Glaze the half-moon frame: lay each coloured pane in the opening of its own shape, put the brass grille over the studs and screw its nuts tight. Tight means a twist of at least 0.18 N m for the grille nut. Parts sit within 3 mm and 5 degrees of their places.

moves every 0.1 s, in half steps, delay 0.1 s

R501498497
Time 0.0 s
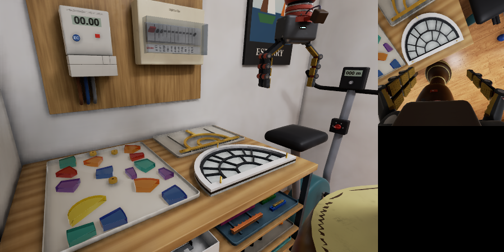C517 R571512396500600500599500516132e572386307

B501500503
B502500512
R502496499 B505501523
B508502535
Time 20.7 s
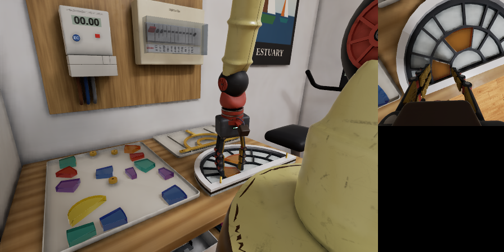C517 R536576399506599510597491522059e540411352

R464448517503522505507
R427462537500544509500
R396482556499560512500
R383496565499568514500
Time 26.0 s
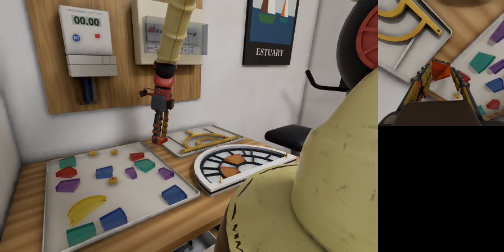C517 R475568444486599508475504403052e518426369

R625488462499516498500
R624490461499518498500
R627490462499516498500
R627490462499516498500
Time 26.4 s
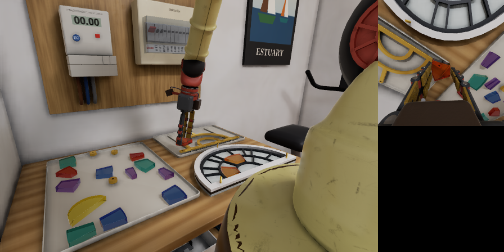C517 R502566437487599510463504407052e531418364

R626490464499516498500
R627492466498516496500
R628494468498516496500
R626494469499516498500
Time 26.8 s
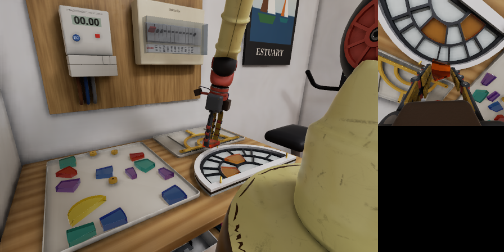C517 R531565429488599510452504413052e544413360

R627496470499514498500
R627498470501514497500
R624500472501514497500
R616506472499514498500
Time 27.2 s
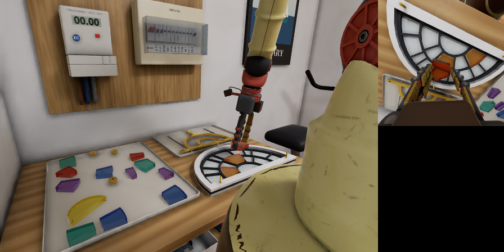C517 R557565424489599512443504418052e557410356

R597518478499512498500
R573532484499510498500
R541540492
R517538498
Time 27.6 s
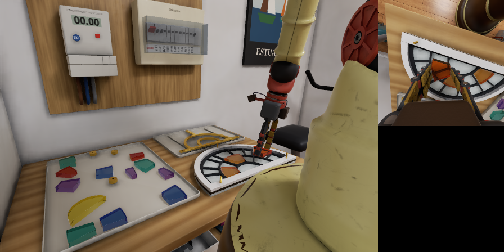C517 R570571421490599512438503421052e566414358

R503524496
R500506496502500499500
R501496497
hold
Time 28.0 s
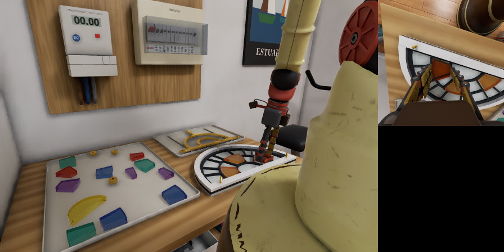C517 R570575421491599512438504421052e566416359

hold
R500498500
R500500500503502501500
R501506497
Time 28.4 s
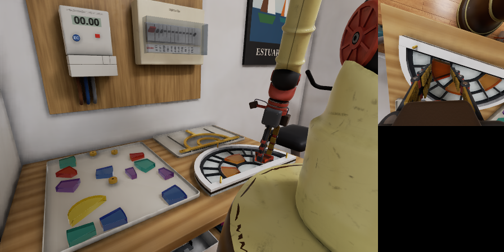C517 R570575421491599513438504422052e566416360

R501508497
R501506497
hold
R501496497
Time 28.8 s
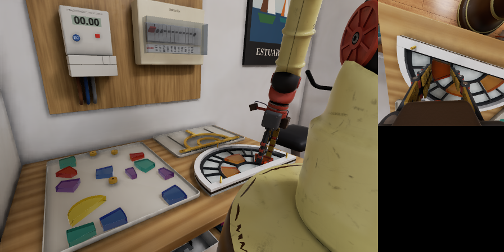C517 R570577421491599513438505422052e566418361

hold
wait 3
R500494496
hold
hold
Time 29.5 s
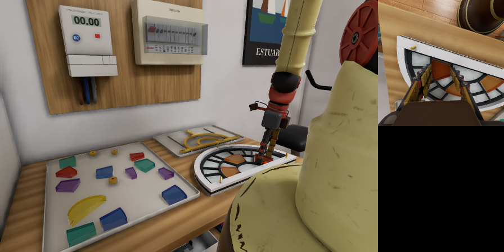C517 R570577421491599513438505422052e566417360

hold
hold
R501500497
R501502497500500500515
R501500497500500500506
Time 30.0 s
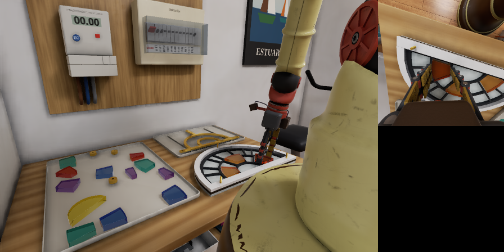C517 R570577421491599513438505422052e566418361

hold
R501496497
hold
hold
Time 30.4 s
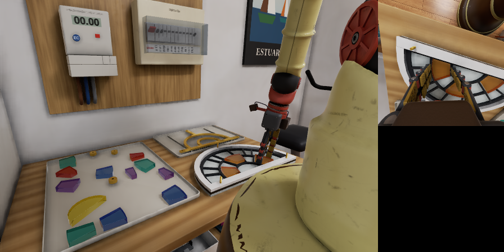C517 R570578421491599513438505422058e566418361

R498494496500498500500
R485478497502492499500
R465464494501484497508
R426468490502468495500
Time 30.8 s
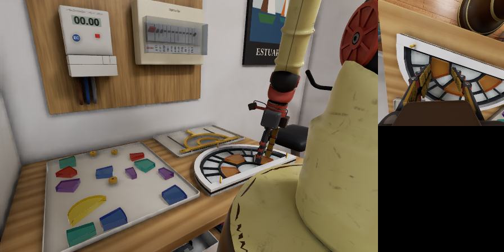C517 R567574421491599513442506419058e564415359

R394484484502452492500
R373494484502442490500
R369496484502438490500
R367496485502438492500
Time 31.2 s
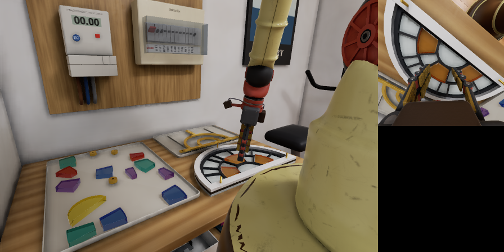C517 R539572418494599511483510402066e550413357

R367496485502438492500
R369496484501438493500
R366496483501438493500
R366496483500438496500
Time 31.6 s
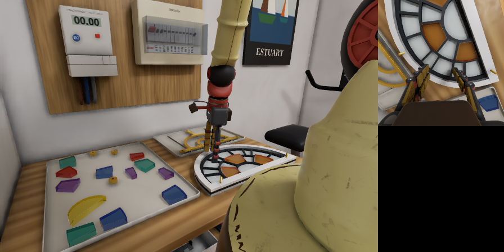C517 R515572415496599510522511403066e534413356

R366498483500438496500
R369498484500438496500
R367496485499438494500
R366496483499440494500
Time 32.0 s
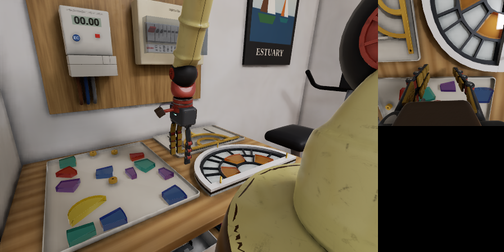C517 R484572412498600508567507426066e519416355

R366496483500440496500
R366496483500438496500
R367496485498438496500
R367498485498438496500
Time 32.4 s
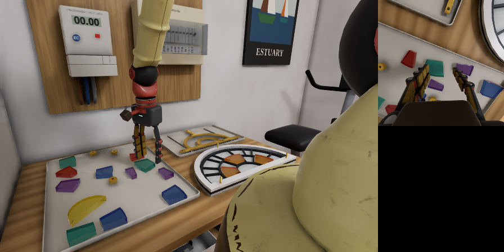C517 R456572408499600506592503462066e503421353

R367498485498438496500
R367496485498438496500
R367496485496438497500
R367496485496438497500
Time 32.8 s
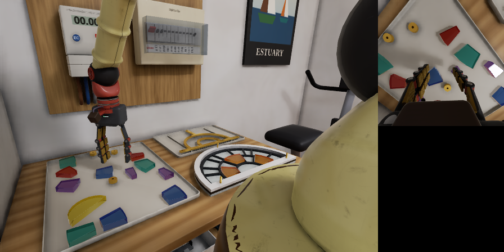C517 R428572405501600504600499506066e489430351

R368498487496438497500
R368496491496440497500
R371496501497444499500
R383496524498454501500
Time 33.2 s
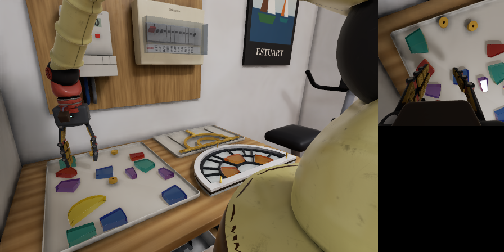C517 R404572404503600502591496542066e474443351

R402500546498468501500
R434506554501484502500
R463512545501494502500
R487506527
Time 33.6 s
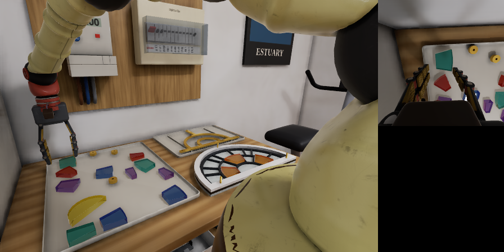C517 R387574413504600502583496556066e466461355

hold
hold
hold
hold
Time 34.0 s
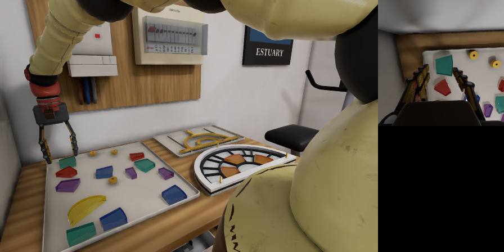C517 R387574414503600502583497556066e465463356

hold
R504498503
R505498504
hold
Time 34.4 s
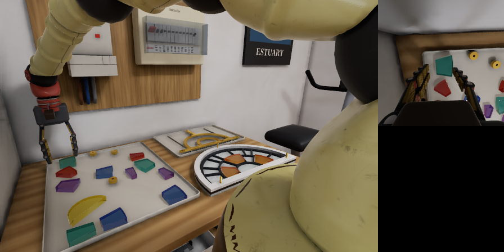C517 R387574414503600502583497556066e465463356

hold
hold
R509504509
R515512515
R514514513498500501500
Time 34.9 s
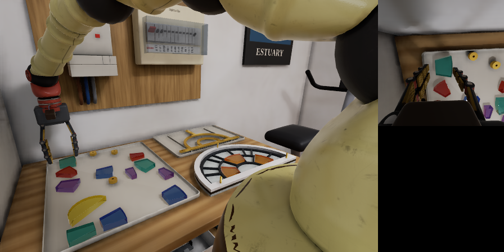C517 R388576416503600502583496555066e466464357

R507508505499500503485
R503502501
R504502498500500500481
hold
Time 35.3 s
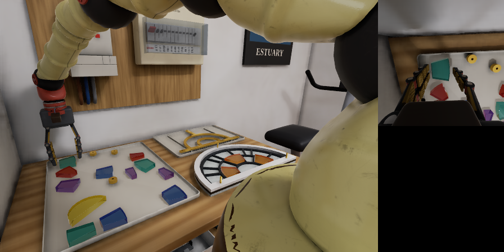C517 R389578417502600502583497555066e466466358

hold
R502496499
hold
hold
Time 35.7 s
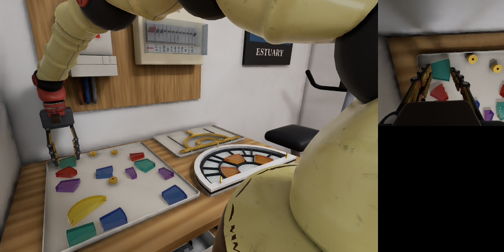C517 R389578417502600502583497555052e466466358

R503494496
R498480488
R494464476
R500450462
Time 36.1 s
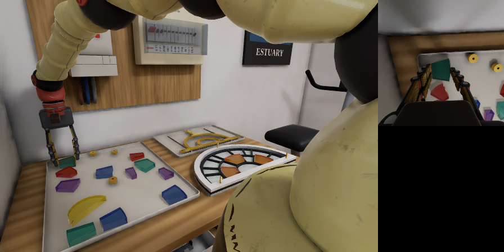C517 R388577415502600502583497555052e466463356

R520454448
R563466457500498500500
R607482475500496500500
R632490497498494501500
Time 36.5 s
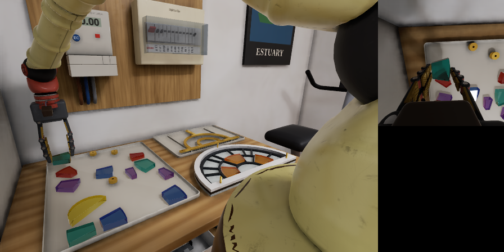C517 R399569406501600503582497557052e473445351

R636492513497492499500
R636492520498490496500
R632494522498488496500
R632492522499488498500
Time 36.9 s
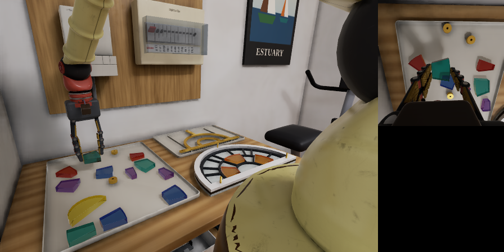C517 R423569409501600502579498561052e487432353

R633492524501490497500
R635492523501490497500
R633492524499490498500
R633492524499490498500
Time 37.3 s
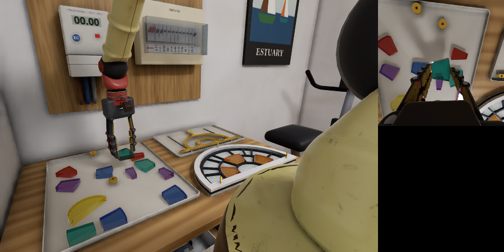C517 R454568415501600502573498568052e501423356

R631492525501490497500
R632494522501490497500
R632492522501488497500
R632492522501488497500
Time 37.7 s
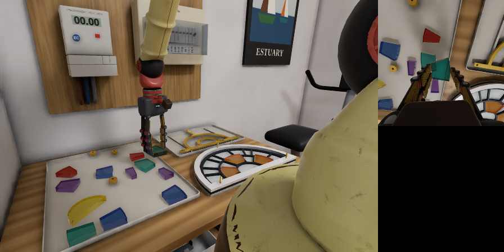C517 R481567420501600502568498574052e516418358

R632492522501490497500
R632492522501490497500
R630492523501490497500
R632492522499490498500
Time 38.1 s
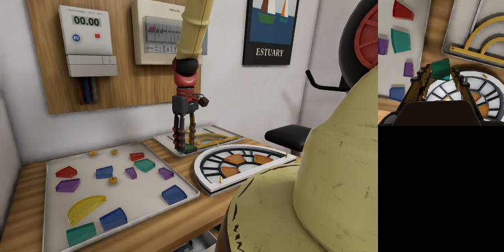C517 R509566425501600503562498579052e530415360

R632494522501490497500
R632494522502490499500
R630494523501490497500
R630494523501488497500
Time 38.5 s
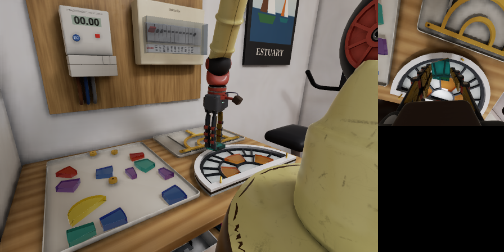C517 R532566430500600503556498583052e544414363

R630496523501488497500
R629498521501490497500
R623502522501492497500
R605512519501492497500
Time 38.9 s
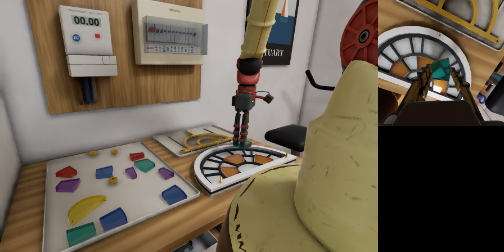C517 R559566435500600503550498587052e558416365

R584526516501492497500
R550534509
R520536503
R504522498
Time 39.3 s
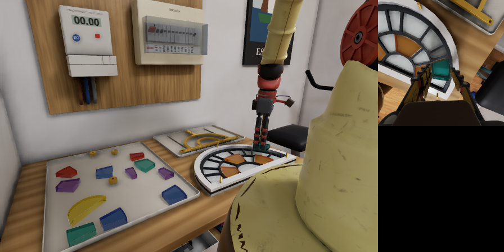C517 R574573438501600502546498589052e564422370

R499506498
hold
hold
R502496499
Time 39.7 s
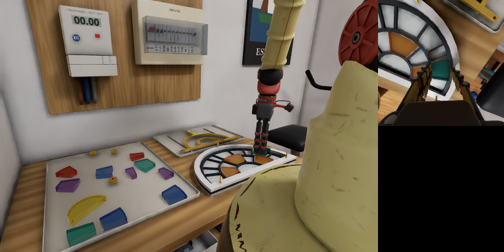C517 R574574438501600503546497589052e564423371

hold
hold
R498494496
hold
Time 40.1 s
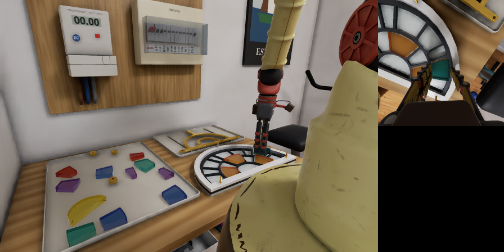C517 R574574438501600503546497589052e564423371

hold
hold
R501498497
R502502495
R502504495
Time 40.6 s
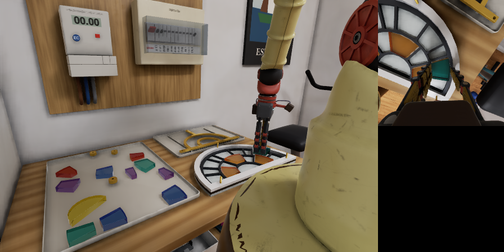C517 R574575438501600503546497589052e564423371

R501506497
hold
hold
R501500497
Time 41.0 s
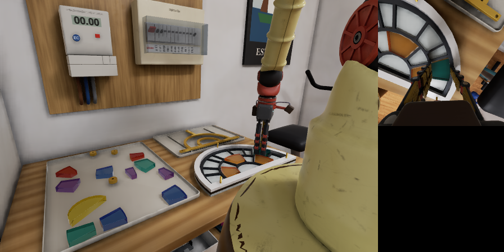C517 R574576437501600503546497589052e564424371

hold
R501500497501500502514
R501498497500500500507
hold
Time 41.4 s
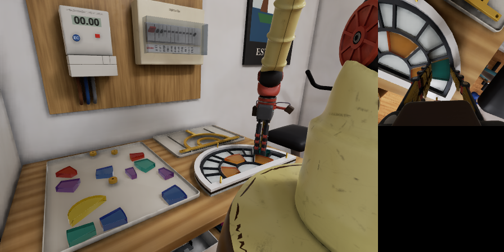C517 R574576438501600502546498589052e564424371

hold
hold
hold
R497494495
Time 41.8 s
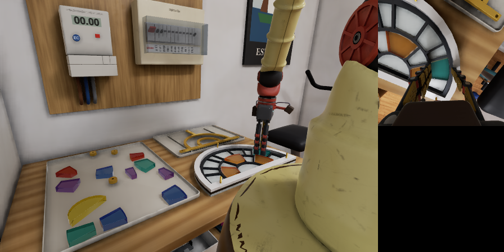C517 R574576438501600503546497589059e564424371

R484482495501502502500
R463470495501506502507
R427464496500510500500
R396470492500514500500
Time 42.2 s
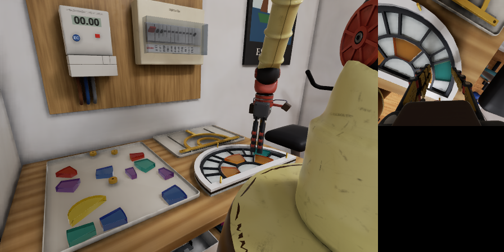C517 R563571437501600503551497586059e560420369

R378478493500516500500
R376482494498518501500
R377488491499518503500
R377492491499518503500
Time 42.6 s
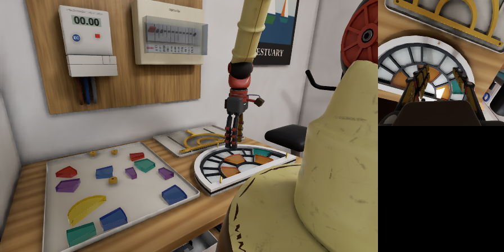C517 R537569436502600502561497579066e546418367

R374496490499516503500
R374498493499516503500
R374500493499518503500
R375502492499518503500
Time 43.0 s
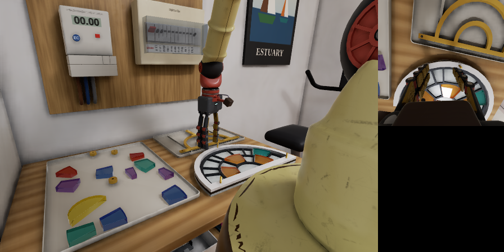C517 R511569434502600502571498571066e532420367

R375502492499518503500
R375504492499516503500
R374504493499516503500
R374506490499518503500
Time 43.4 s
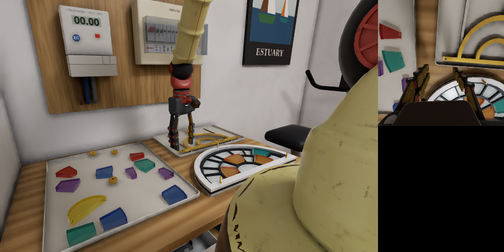C517 R488570433502600501578498563066e518424367

R374506493499518503500
R375506492499518503500
R380506492500516504500
R392506492500514504500
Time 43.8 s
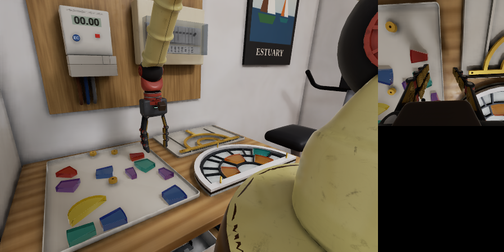C517 R460573431501600500586499551066e505431367

R418508494499512503500
R448512496501508502500
R478510496
R493500499
